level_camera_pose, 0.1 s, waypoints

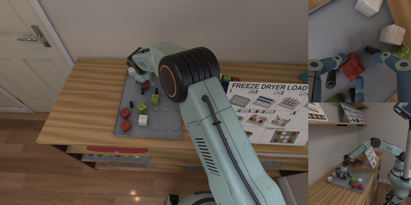R -54 644 590, 4 93 38, 91 -19 38, 57, tips 0 -36 147, 32 18 146, -31 18 147. Base. Camera 698, 0 83 56, 100 0 0
R486661398504593538591481538057t500500500i500500500m500500500 B500500500

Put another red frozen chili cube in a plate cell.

R486661398503592539590481538046t500506499i496498500m504497500
